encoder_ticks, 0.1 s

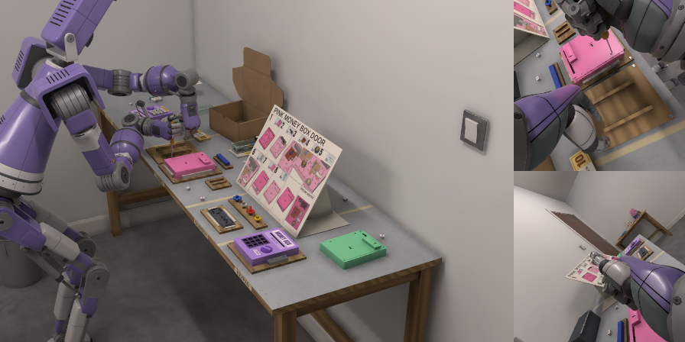R joints 48 -1 -56 99 96 106 -25, 506 -63 159, 98 -20 0, -20 -98 9, 0, tips 66 95 80, 23 44 59, 6 42 51, -12 42 47. L joints 95 19 -62 81 63 -101 -32, 530 81 68, -5 57 -82, -8 82 57, 18, tips 15 -24 124, 15 -70 125, 7 -43 74, -10 -40 66. Torso joints 374. Base. Camera -324 -2287 1122, 40 81 -44, 90 -44 0
2598,2031,1416,3170,3136,3252,1762,0,66,95,80,23,44,59,6,42,51,-12,42,47,3126,2259,1337,2966,2767,897,1689,18,15,-24,124,15,-70,125,7,-43,74,-10,-40,66,374,0,0,2048

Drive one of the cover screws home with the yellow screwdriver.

2599,2032,1413,3147,3131,3258,1800,0,65,95,80,23,48,56,5,47,52,-13,44,47,3127,2258,1337,2962,2767,898,1687,18,15,-24,124,15,-69,125,7,-43,75,-10,-40,66,374,0,0,2048
